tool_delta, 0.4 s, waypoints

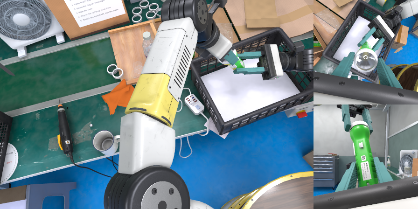R 173 686 462, -96 -25 -14, -7 -25 97, 38. L 122 587 433, 44 86 25, 58 -5 -82, 54. Camera 976, -12 89 43, 99 13 0

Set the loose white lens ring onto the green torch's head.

R500500501501500500490 L500499502499500595491
